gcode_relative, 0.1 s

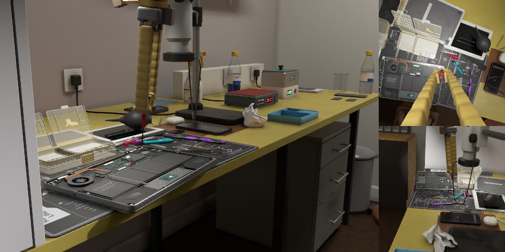R 868 -159 125, 14 -1 -99, 32 -95 6, 12. Camera 305 569 274, 51 -84 -22, -86 -52 0

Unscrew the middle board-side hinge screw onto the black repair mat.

G91 G1 X-0.6 Y-0.4 Z0.9 A-1.3 B0.3 C8.3 S0.1
